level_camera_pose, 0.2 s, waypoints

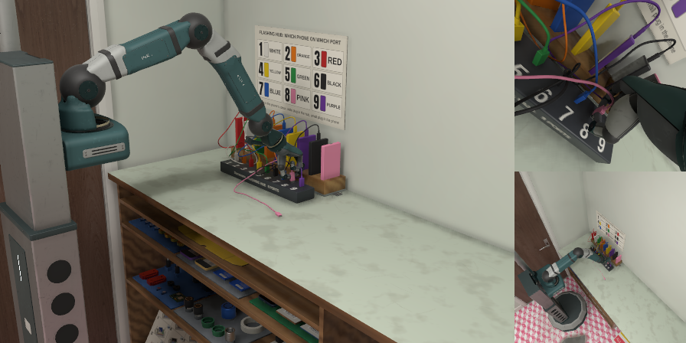R 109 679 1950, 11 99 -7, 79 -5 61, 5, tips 19 32 107, 18 59 107, 7 45 63. Base. Camera 732, 0 32 95, 100 1 0
R527670738511599493579495561005t500500500i500500500m500500500 B500500500

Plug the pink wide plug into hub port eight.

R527671737511599493579495561000t501517491i502485492
